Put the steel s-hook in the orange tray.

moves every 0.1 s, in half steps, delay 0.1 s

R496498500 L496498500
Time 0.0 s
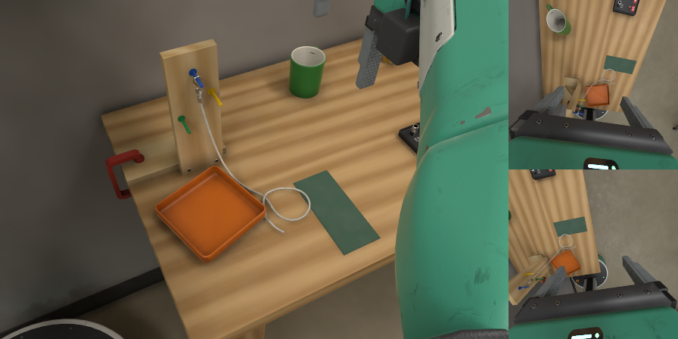C549 R537579338500600500546500411110e511534248 L515578403500600500545500411110e433561426

R486506507501506507500
R471518519504516517493
R461528527504524523500 L498498499
R456530530505526526489
R453530531507526526500
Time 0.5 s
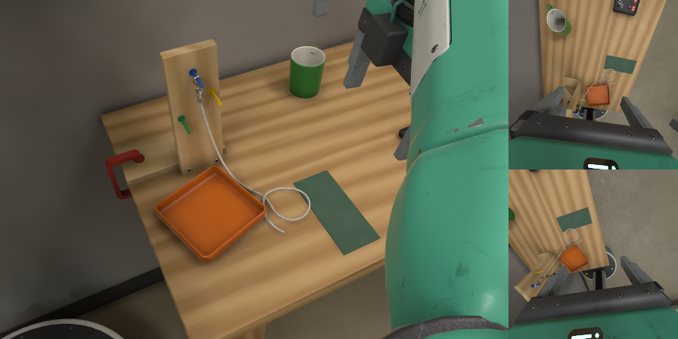C549 R531583342488599503534507406094e511537250 L515578403500600500545500411110e432561426

R453530531507526526490
R451530532506526528500
R452526533506526528489
R452526533506526528500
R452526533507526526490
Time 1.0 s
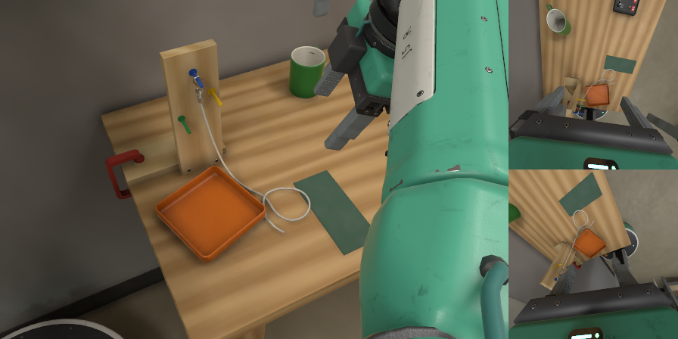C549 R519591351465593514507518402071e511547253 L515578403500600500545500411110e433561426

R452526533507526526500
R452524533507526526489
R454524533506526528500
R454522533506526528490
R454522533507526526500
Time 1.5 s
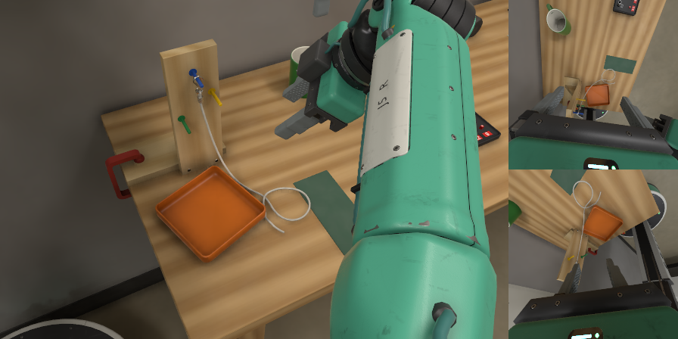C549 R508598360448580530478521405041e510558254 L515578403500600500545500411110e433561426

R456522534507526526489
R455522536507526526500e489540500
R455522536507526526500e489538500
R455522536506526528500
R458520535506526528500
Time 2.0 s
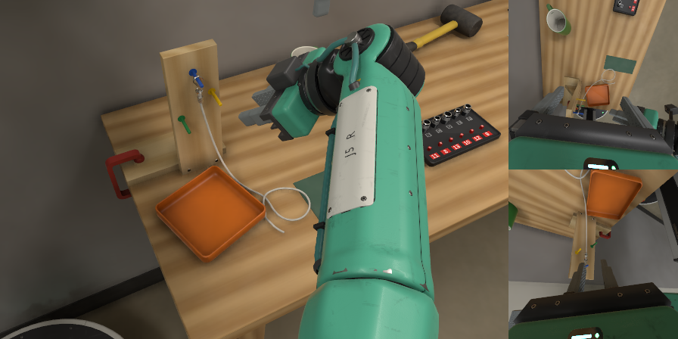C549 R496605370440564548451517415029e507568253 L515578403500600500545500411110e433561426

R459518537507526526500
R459520537507528526500
R460518540507528526500
R460518540507526526500
R463518539506522524500
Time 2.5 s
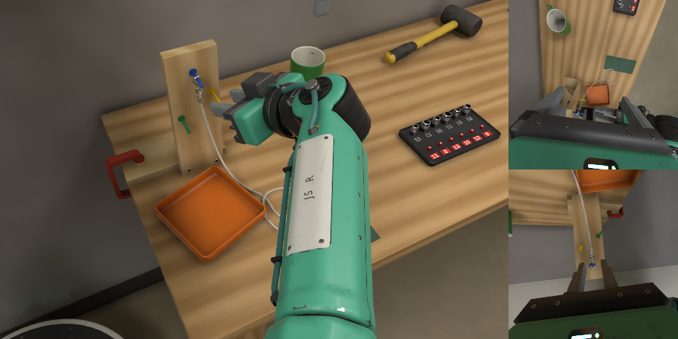C549 R486610380440546566429506430029e503581252 L515578403500600500545500411110e433561426

R469516535504516517500
R478510523503510510500
R490504509501504503500
R496498500
hold
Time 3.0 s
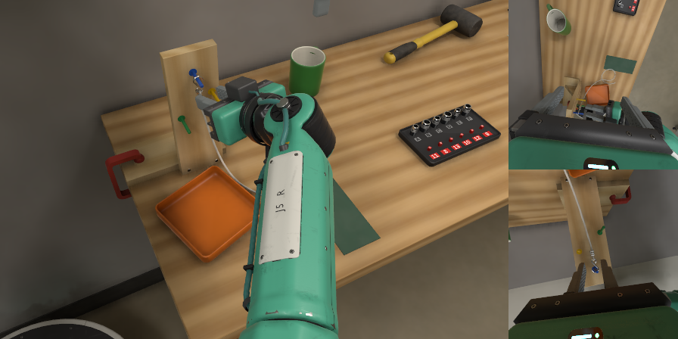C549 R481613387442537573422500438029e499588254 L515578403500600500545500411110e433561426

R498498499
hold
R495498502
R489502511
R484504517
R480508522
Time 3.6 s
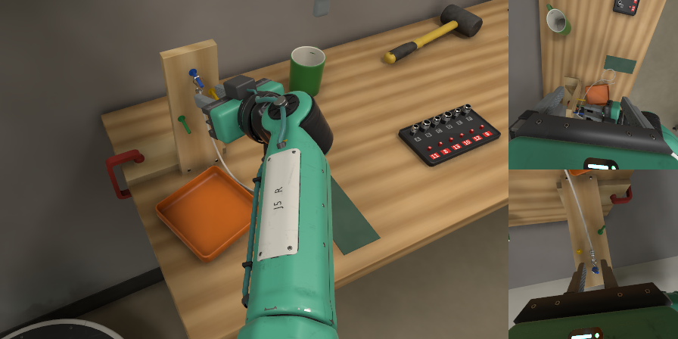C549 R480614388442537573422500438029e499588255 L515578403500600500545500411110e433561426

R478508522
R478510522
R484508517
R489504511
hold
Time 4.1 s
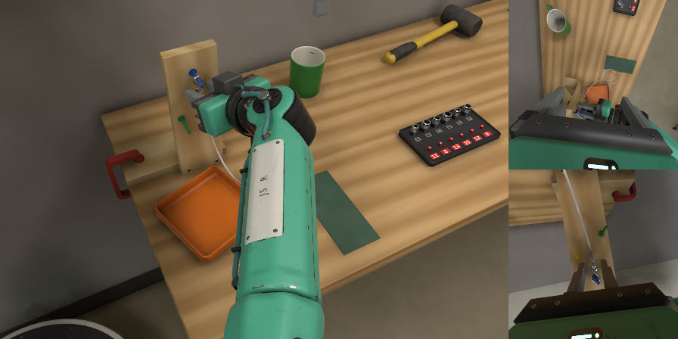C549 R475616394442537573422500438029e498590260 L515578403500600500545500411110e433561426

hold
R499498497500500500471
hold
hold
hold
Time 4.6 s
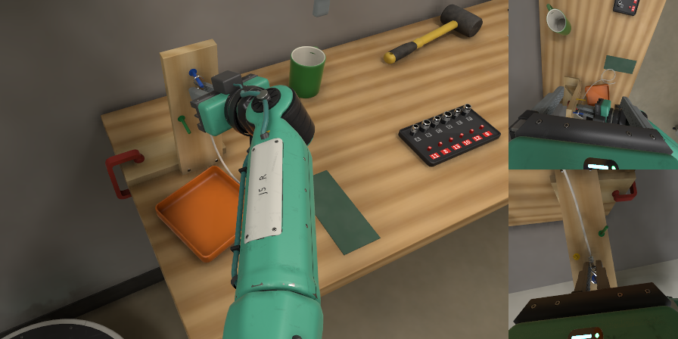C549 R475616394442537573422500438011e498590261 L515578403500600500545500411110e433561426

hold
hold
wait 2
R496496499
hold
hold
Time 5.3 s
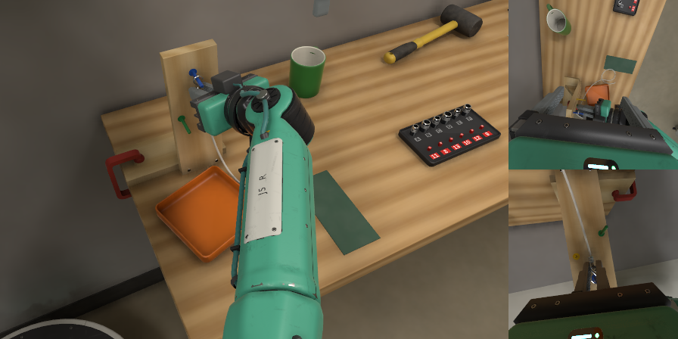C549 R475616394442537573422500438011e498590261 L515578403500600500545500411110e433561426

R496498499
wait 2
R500496496
R501492492
R504492489
R507496483
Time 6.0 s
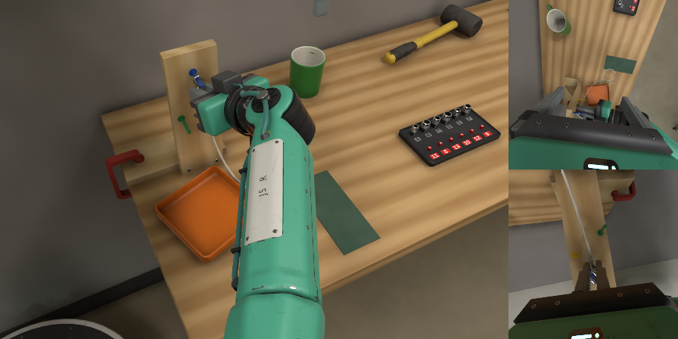C549 R475616393442537573422500438011e498590260 L515578403500600500545500411110e433561426

R509498478
R514500471499500497500
R515504463494494489500
R515512457487486478500
R511524457483482472500
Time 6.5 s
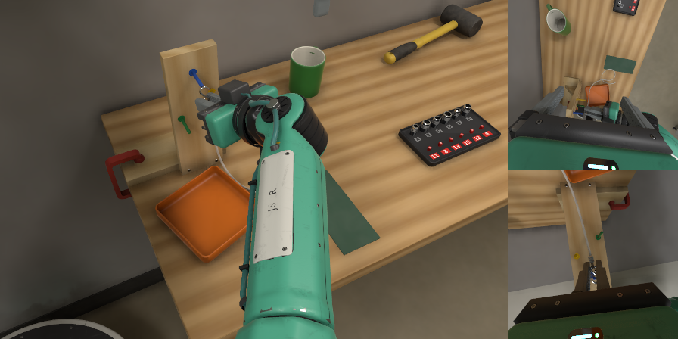C549 R479616386443541571423502437011e499588254 L515578403500600500545500411110e433561426

R506534459481480471500e522454504
R502540464481480471500e518460509
R498544467480482468500
R494548472482482469500
R497548475482482469500
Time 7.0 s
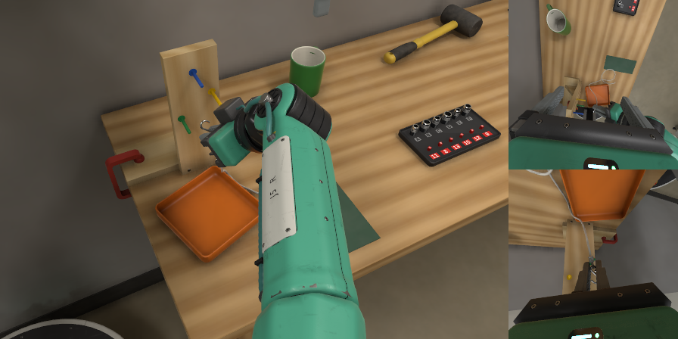C549 R480627375447568551437510423011e504577254 L515578403500600500545500411110e433561426

R498548478481482471500
R496548479482482469500
R497548481482482469500
R497548481481482471500
R498548484481482471500
